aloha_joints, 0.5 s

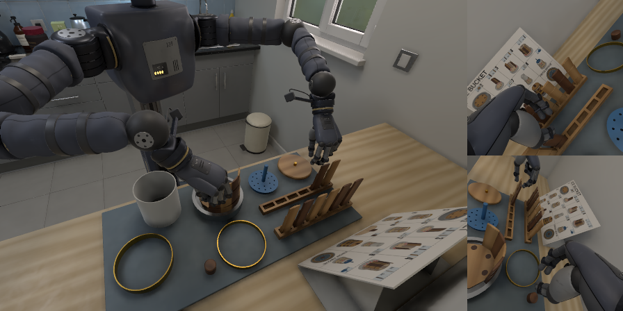R joints 82 56 -84 107 77 -55 14, 551 -181 1101, 0 0 -100, 77 64 0, 18, tips 15 31 125, 24 63 126, 7 63 125, -10 40 66, -21 39 60. L joints 94 42 -105 85 89 -41 6, 642 171 1072, 1 1 -100, -79 61 0, 19, tips 15 -30 124, 24 -63 126, 6 -64 125, -10 -41 65, -21 -39 60. Torso joints 819. Base. Camera 802 -388 1530, -50 55 -67, 72 70 5
[1.640, 0.736, -1.838, 1.481, 1.560, -0.709, 0.112, 0.19, 0.015, -0.030, 0.124, 0.024, -0.063, 0.126, 0.006, -0.064, 0.125, -0.010, -0.041, 0.065, -0.021, -0.039, 0.060, 1.428, 0.978, -1.458, 1.872, 1.347, -0.957, 0.242, 0.18, 0.015, 0.031, 0.125, 0.024, 0.063, 0.126, 0.007, 0.063, 0.125, -0.010, 0.040, 0.066, -0.021, 0.039, 0.060, 0.819, 0.000, 0.000, 0.000]

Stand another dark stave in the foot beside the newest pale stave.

[1.656, 0.728, -1.904, 1.393, 1.421, -0.695, 0.429, 0.20, 0.015, -0.030, 0.124, 0.024, -0.064, 0.126, 0.006, -0.063, 0.126, -0.010, -0.041, 0.066, -0.021, -0.039, 0.059, 1.431, 0.979, -1.456, 1.874, 1.351, -0.961, 0.241, 0.18, 0.015, 0.031, 0.125, 0.023, 0.062, 0.126, 0.007, 0.063, 0.125, -0.010, 0.040, 0.066, -0.021, 0.039, 0.059, 0.817, 0.000, 0.000, 0.000]
